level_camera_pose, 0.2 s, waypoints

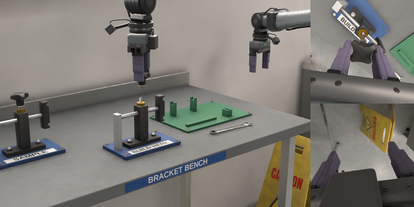R 456 500 2246, 0 100 0, 68 0 74, 94. L -42 339 1438, 0 100 0, 30 0 95, 40. Base. Camera 557, 0 28 96, 100 1 0
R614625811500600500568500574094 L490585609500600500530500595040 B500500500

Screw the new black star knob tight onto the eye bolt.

R614625812 L489588610500600500530500595030
